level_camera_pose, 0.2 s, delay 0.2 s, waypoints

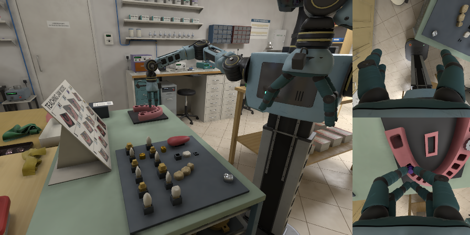R -136 325 1021, 1 100 -1, -22 1 98, 9, tips 19 -13 131, 19 11 131, -19 5 131, -19 -8 131. L 275 138 393, 0 100 0, -69 0 72, 112, tips 19 66 131, 19 -66 131, -19 -66 131, -19 66 131. Base. Camera 418, 0 37 93, 100 0 0
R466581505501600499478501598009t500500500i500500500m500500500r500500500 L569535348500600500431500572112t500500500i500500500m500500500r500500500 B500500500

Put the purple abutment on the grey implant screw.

R453581528500600500481500598000t500502499i500496499m500496498r500504498 B501501500
